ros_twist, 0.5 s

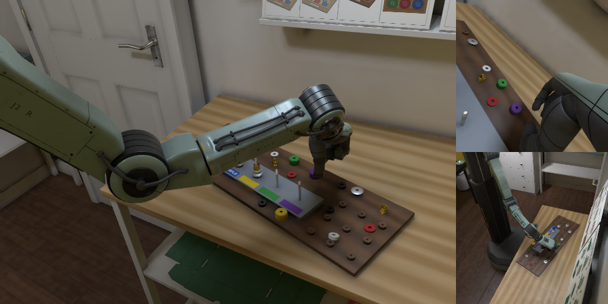R 724 -100 869, -1 0 -100, 88 47 0, 14, tips 22 33 129, 23 79 130, 8 52 90, -13 49 80. Base. Camera 142 -632 1473, 43 70 -57, 80 -58 -12

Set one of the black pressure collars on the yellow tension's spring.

twist: {linear: {x: 0.051, y: -0.065, z: -0.060}, angular: {x: 0.00, y: 0.01, z: -0.09}}
gripper: {position: 0.014}
thumb: {thumb_x: 0.000, thumb_y: 0.000, thumb_z: 0.000}
index: {index_x: 0.000, index_y: 0.000, index_z: 0.000}
middle: {middle_x: 0.000, middle_y: 0.000, middle_z: 0.000}
ring: {ring_x: 0.000, ring_y: 0.000, ring_z: 0.000}
cmd_vel: {linear: {x: 0.000, y: 0.000}, angular: {z: 0.000}}
